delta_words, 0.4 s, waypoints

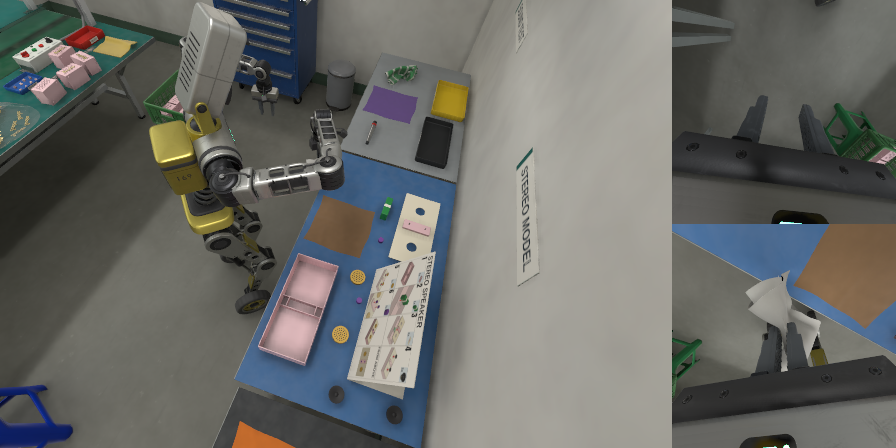R 12 940 903, 0 100 0, 40 0 -92, 8. L -244 979 1225, 0 100 0, -99 0 11, 40. Base. Camera 1932, 7 84 53, 100 -8 0

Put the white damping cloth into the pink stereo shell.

R away 1 tipaway 0 close 3 L away 1 tipaway 0 B409509394
